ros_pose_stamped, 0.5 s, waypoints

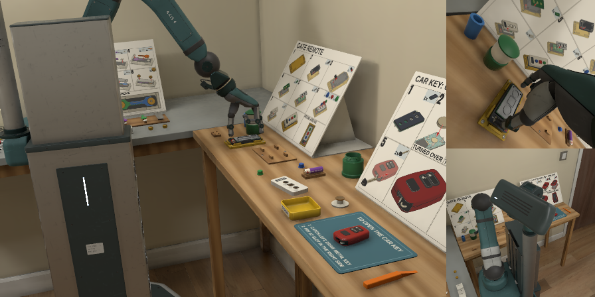R 15 -476 41, -16 3 -99, 12 -99 -5, 55, tips 15 -1 124, 15 95 125, 7 44 73. Base. Camera -1504 -202 514, 94 -12 -32, -15 -99 -7
pose: {position: {x: 0.0152, y: -0.4760, z: 0.0406}, orientation: {x: -0.995, y: -0.060, z: 0.081, w: 0.020}}
gripper: {position: 0.0555}
thumb: {thumb_x: 0.0152, thumb_y: -0.0012, thumb_z: 0.1243}
index: {index_x: 0.0147, index_y: 0.0947, index_z: 0.1255}
middle: {middle_x: 0.0066, middle_y: 0.0438, middle_z: 0.0734}
base: {forward: 0.0000, left: 0.0000, turn_left: 0.000}

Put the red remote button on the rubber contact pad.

pose: {position: {x: 0.0040, y: -0.4772, z: 0.0737}, orientation: {x: -0.995, y: -0.049, z: 0.081, w: 0.021}}
gripper: {position: 0.0247}
thumb: {thumb_x: 0.0153, thumb_y: 0.0211, thumb_z: 0.1243}
index: {index_x: 0.0148, index_y: 0.0732, index_z: 0.1255}
middle: {middle_x: 0.0066, middle_y: 0.0437, middle_z: 0.0743}
base: {forward: 0.0002, left: 0.0000, turn_left: 0.000}
